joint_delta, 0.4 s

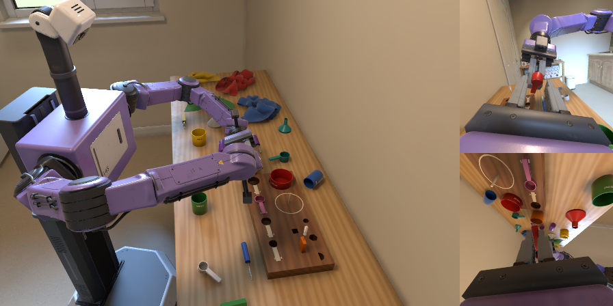R joints 122 31 59 85 143 61 75, 559 -10 202, 2 72 -69, -90 -29 -32, 12. L joints 70 55 101 105 17 -34 61, 543 32 211, 23 -96 14, -91 -27 -31, 36. Torso joints 693. Base. Camera 634 -765 844, -13 78 -61, 99 16 0

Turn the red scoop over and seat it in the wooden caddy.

R520465458457456550501488 L488571500518525431516500
